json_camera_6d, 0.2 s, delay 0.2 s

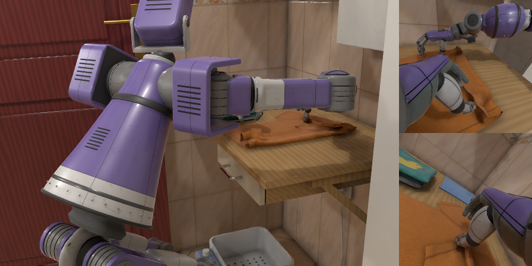R 383 -75 1525, -1 72 69, -11 -69 72, 45, tips 15 17 125, 21 77 125, 4 77 125, -12 77 122. L 169 -57 1378, 22 92 -34, -97 16 -19, 45, tips 15 -17 124, 21 -77 125, 4 -76 125, -12 -77 122. Base. Camera 1268, -5 -94 -33
{"right": {"position": [0.383, -0.075, 1.525], "rotation": [-0.994, 0.071, -0.082, -0.109, -0.686, 0.719], "gripper": 0.045, "thumb": [0.015, 0.017, 0.125], "index": [0.021, 0.077, 0.125], "middle": [0.004, 0.077, 0.125], "ring": [-0.012, 0.077, 0.122]}, "left": {"position": [0.169, -0.057, 1.378], "rotation": [0.122, -0.369, -0.921, -0.968, 0.162, -0.193], "gripper": 0.045, "thumb": [0.015, -0.017, 0.124], "index": [0.021, -0.077, 0.125], "middle": [0.004, -0.076, 0.125], "ring": [-0.012, -0.077, 0.122]}, "base": [0.000, 0.000, 0.000]}

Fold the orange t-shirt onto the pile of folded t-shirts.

{"right": {"position": [0.379, -0.100, 1.534], "rotation": [-0.994, 0.073, -0.080, -0.108, -0.687, 0.718], "gripper": 0.045, "thumb": [0.015, 0.016, 0.125], "index": [0.021, 0.077, 0.125], "middle": [0.004, 0.077, 0.125], "ring": [-0.012, 0.078, 0.122]}, "left": {"position": [0.169, -0.057, 1.378], "rotation": [0.122, -0.371, -0.921, -0.968, 0.162, -0.193], "gripper": 0.045, "thumb": [0.015, -0.017, 0.124], "index": [0.021, -0.076, 0.125], "middle": [0.004, -0.077, 0.125], "ring": [-0.012, -0.077, 0.122]}, "base": [0.000, 0.000, 0.000]}
